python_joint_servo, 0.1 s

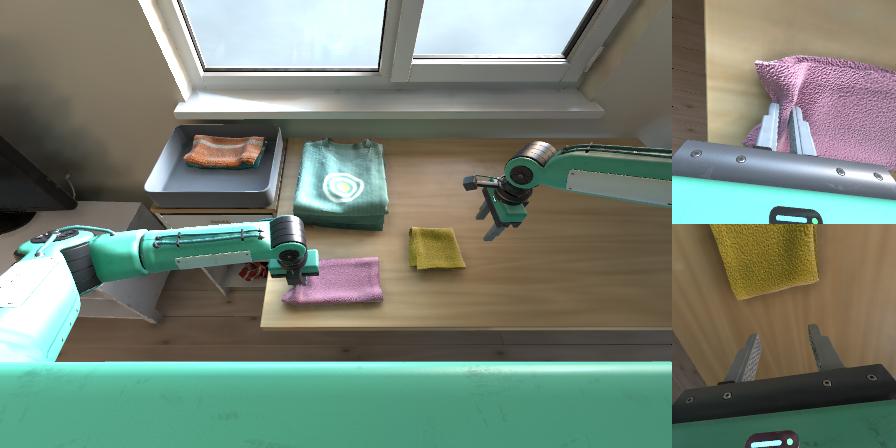R joints 93 61 -119 103 85 -64 -47, 542 -379 864, 1 0 -100, 100 1 1, 55. L joints 53 33 -88 111 54 -83 82, 436 95 768, 1 -1 -100, 5 -100 1, 13. Torso joints 675. Base. Head 0 54. Camera 127 -1 1455, 58 0 -81, 0 -100 0
right.servo_j([1.623, 1.063, -2.070, 1.802, 1.476, -1.120, -0.821])
right.gripper.move(0.055)
left.servo_j([0.930, 0.584, -1.544, 1.939, 0.943, -1.454, 1.438])
left.gripper.move(0.013)
torso.move(0.675)
base.move(0.000, 0.000, 0.000)
head.move(0.000, 0.948)

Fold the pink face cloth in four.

right.servo_j([1.623, 1.062, -2.069, 1.801, 1.477, -1.120, -0.822])
left.servo_j([0.927, 0.569, -1.546, 1.928, 0.940, -1.455, 1.442])
left.gripper.move(0.006)
